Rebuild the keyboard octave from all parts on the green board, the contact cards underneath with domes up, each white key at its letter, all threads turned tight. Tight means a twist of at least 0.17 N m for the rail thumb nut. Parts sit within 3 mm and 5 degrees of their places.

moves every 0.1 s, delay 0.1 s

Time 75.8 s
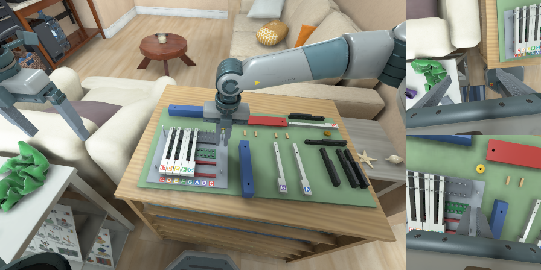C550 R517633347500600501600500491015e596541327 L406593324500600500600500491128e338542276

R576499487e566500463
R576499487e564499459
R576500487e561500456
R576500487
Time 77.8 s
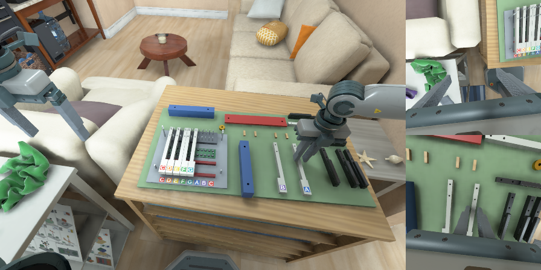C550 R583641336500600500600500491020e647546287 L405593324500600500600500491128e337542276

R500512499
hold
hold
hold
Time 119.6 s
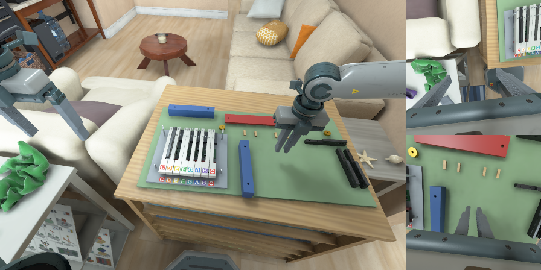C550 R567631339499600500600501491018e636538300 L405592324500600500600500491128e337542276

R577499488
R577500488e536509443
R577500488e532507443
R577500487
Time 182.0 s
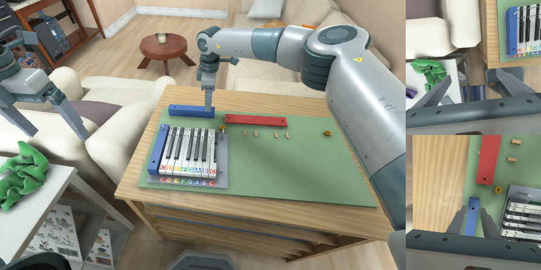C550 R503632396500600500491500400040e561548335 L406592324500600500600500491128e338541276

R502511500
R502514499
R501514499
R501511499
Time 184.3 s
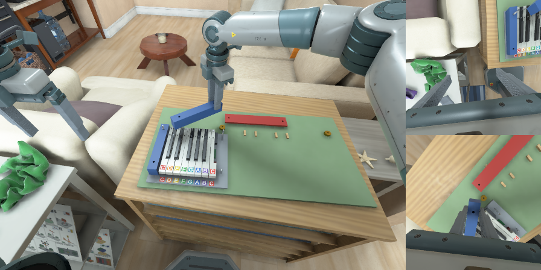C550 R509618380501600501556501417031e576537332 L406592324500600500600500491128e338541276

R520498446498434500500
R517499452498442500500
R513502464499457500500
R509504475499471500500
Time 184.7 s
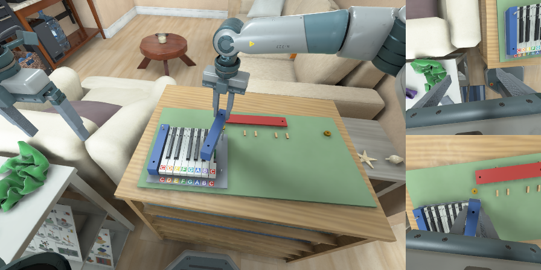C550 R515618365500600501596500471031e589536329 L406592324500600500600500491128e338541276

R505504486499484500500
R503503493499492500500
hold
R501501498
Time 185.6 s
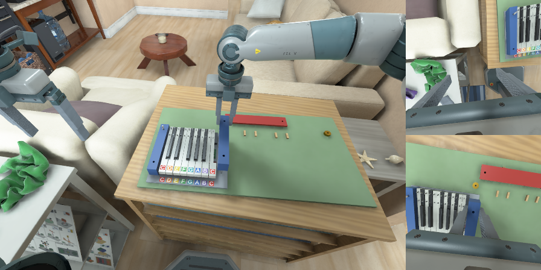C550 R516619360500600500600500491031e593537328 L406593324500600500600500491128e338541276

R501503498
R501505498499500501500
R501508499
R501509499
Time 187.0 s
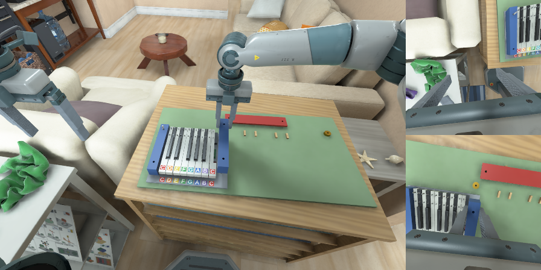C550 R516623360500600500600500491031e593540328 L406593324500600500600500491128e338541276

R501506499
R501509499
R501511498
R501513498
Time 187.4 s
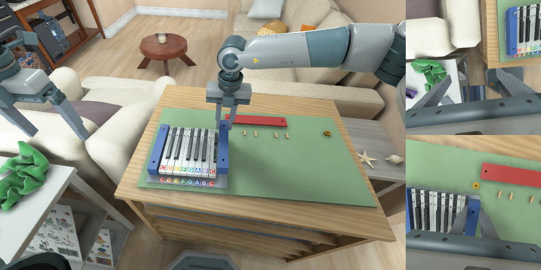C550 R516626360500600500600500491031e593541328 L406593324500600500600500491128e338541276

R500513498e496505502
R500511499e496505502
R500509499
R501509499
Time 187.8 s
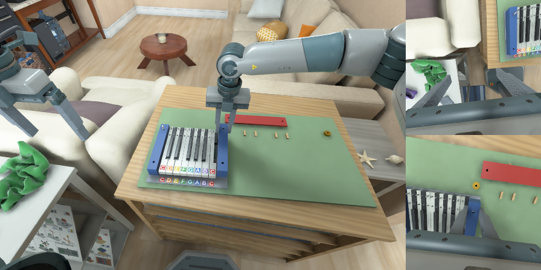C550 R516630360500600500600500491031e593543329 L406593324500600500600500491128e338541276

R501510499
R501510499
R501510499
R501509499
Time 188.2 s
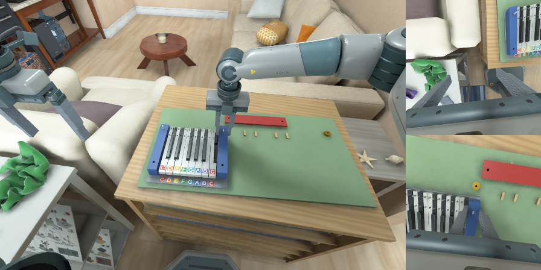C550 R516633360500600500600500491031e593545329 L406593324500600500600500491128e338541276

R501509499
hold
hold
hold
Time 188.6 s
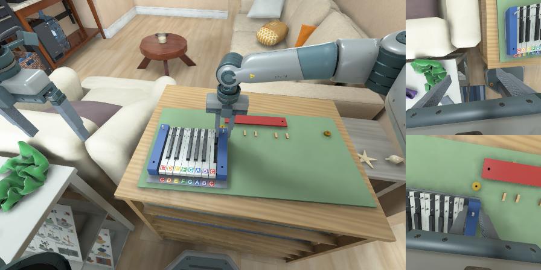C550 R516636360500600500600500491031e592547329 L406593324500600500600500491128e338541276

hold
R501499498500500500513
hold
hold
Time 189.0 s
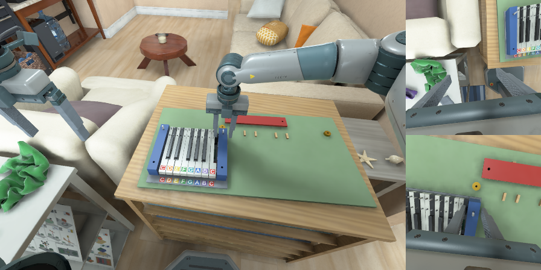C550 R516636360500600500600500491044e592547329 L406593324500600500600500491128e338541276

hold
R500498499
R500491499
R501482500
R504471501501504500500
R509465504500509500500
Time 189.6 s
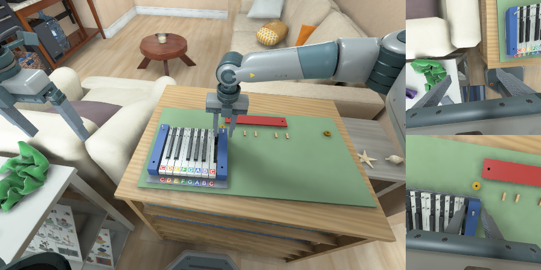C550 R516634360500600500600500491044e592546329 L406593324500600500600500491128e338541276

R519471511500522500500
R531481520500536500500
R544492529500552500500e521495491
R554498536500563500500e523498490
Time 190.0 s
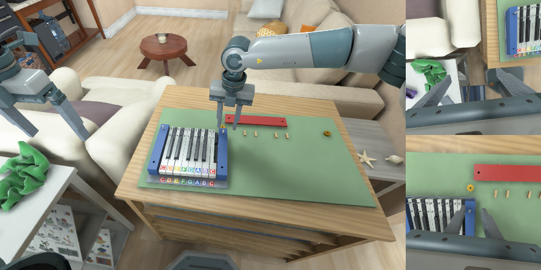C550 R521626363500600500596500474044e596541328 L406593324500600500600500491128e338541276

R560507541500570500500e521501491
R561515541499573500500e518509493
R559526540499571499500
R555534536499565499500
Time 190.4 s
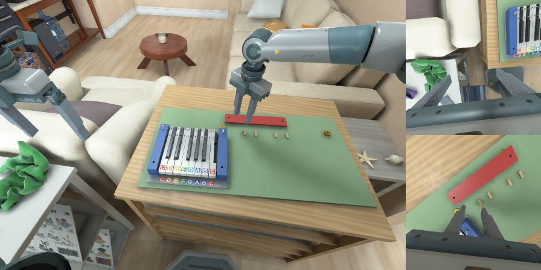C550 R537627375500600499558499418044e603541324 L406592324500600500600500491128e338541276

R544532529500552499500
R532526520501537500500
R519515511501522500500
hold
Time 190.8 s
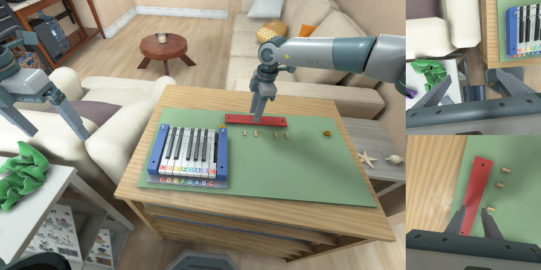C550 R551636385499600498501498400044e605547323 L405592324500600500600500491128e337541275

R504502501
hold
R501500500
hold
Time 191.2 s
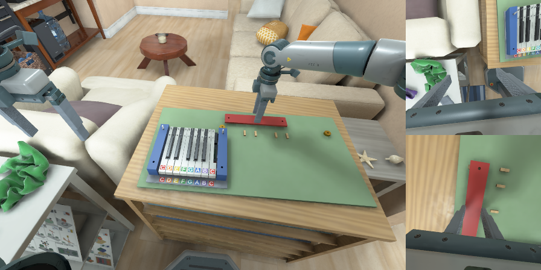C550 R553638386499600498491498400044e606548323 L405592324500600500600500491128e338541275

R501499499501500500514
hold
hold
R501499499
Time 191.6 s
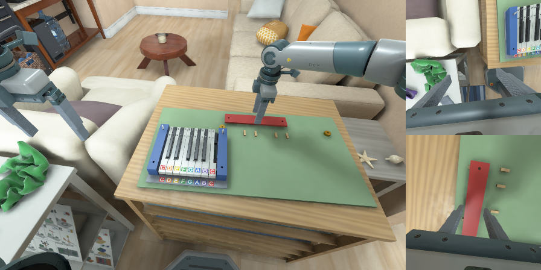C550 R553638386499600499491499400058e606548323 L405592324500600500600500491128e338541275

hold
R501501500498500499500
R500503500497500499500
R500508500
R500513499
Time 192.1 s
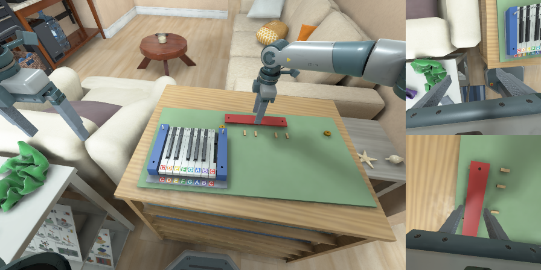C550 R554639386500600498491498400058e605548324 L405592324500600500600500491128e337541276

R501513498
R501510498
hold
R500502499
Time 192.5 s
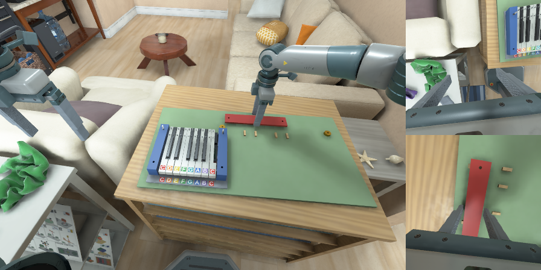C550 R553642386500600496491496400058e604551324 L406592324500600500600500491128e338541275

hold
hold
hold
R501499499500500500460
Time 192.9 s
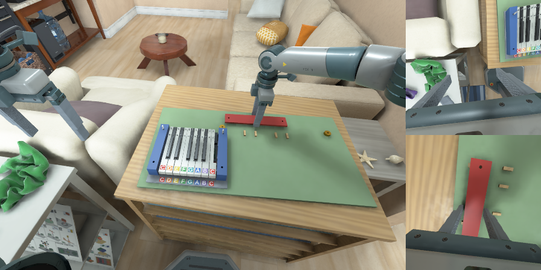C550 R553643386500600496491496400058e604551325 L406592324500600500600500491128e338541276

R501499499500500500460
R501499499500500500460
R501499499500500500490
R501498499500500500490
R501492499500500500490
R499482498
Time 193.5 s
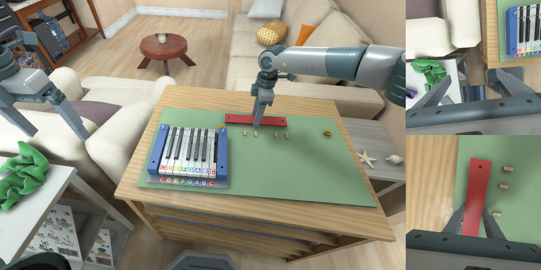C550 R553643386500600496491496400049e604551325 L405592324500600500600500491128e338541275

R493466496
R485454493
R471451487501500500500
R457457483e483473505
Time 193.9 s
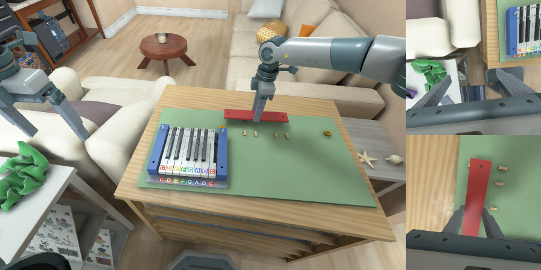C550 R551634385500600496491496400049e604547324 L405592324500600500600500491128e337541275

R446471478e476479508
R438483476501500500500e468486512
R434493474e464492513
R433497474e460496514
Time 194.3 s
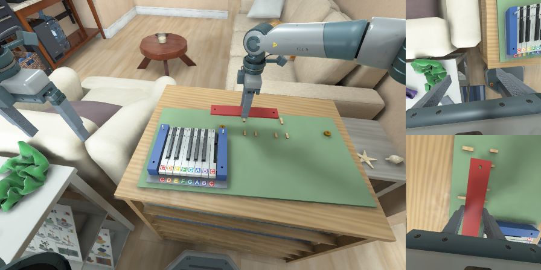C550 R535625379501600497491498400049e599540326 L405593324500600500600500491128e338541276

R433499474501500500500e458497513
R432499474e454498513
R432499474502500500500e452498512
R433499474e450499511
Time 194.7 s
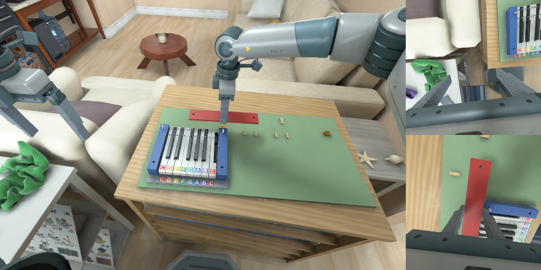C550 R514625372501600498491498400049e586538330 L406592324500600500600500491128e338541276

R436499475e451500509
R442499477501500501500e455501507
R454500481e462501505
R467501486
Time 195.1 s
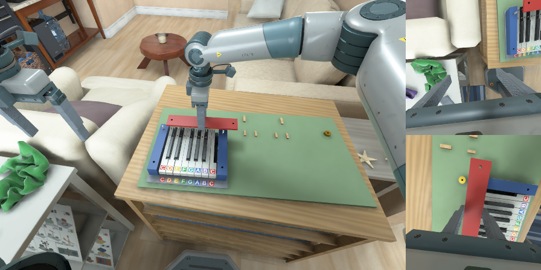C550 R495625365501600500491500400049e572537333 L406593324500600500600500491128e338541276

R482502492
R492502496
R498502498
R500502498
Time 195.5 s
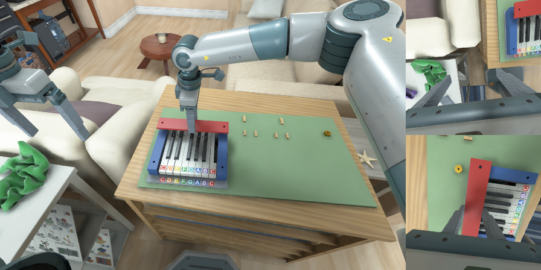C550 R488626363501600500491500400049e566537334 L406593324500600500600500491128e338541276

hold
hold
R501500499
hold
hold
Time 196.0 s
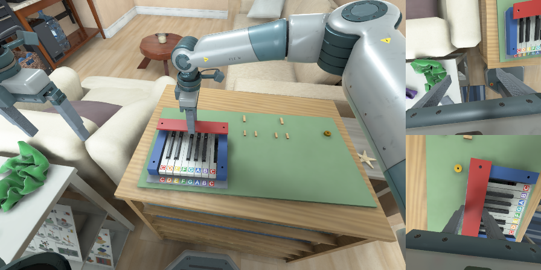C550 R488627363501600500491500400049e565538334 L406593324500600500600500491128e338541276

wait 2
R500499498
R500501498
R500504498
R501507499
R501508499
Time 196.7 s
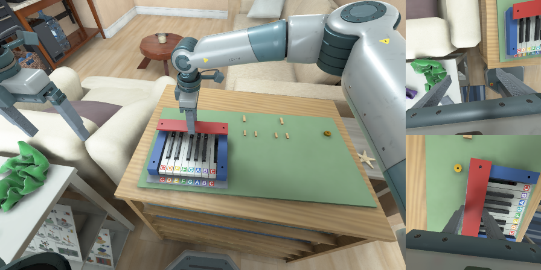C550 R488627362501600500491500400049e565538334 L406593324500600500600500491128e338541276

R501506499
hold
hold
hold
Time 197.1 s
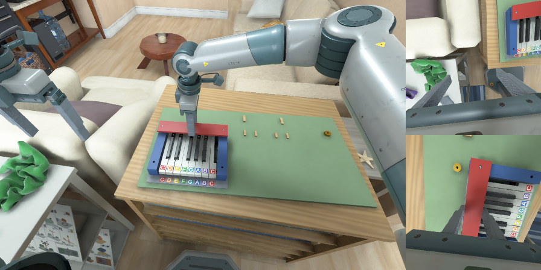C550 R488630362501600500491500400049e565540334 L406593324500600500600500491128e338541276

hold
R501499499
R501500499
R501501499
R501503499
R501504499
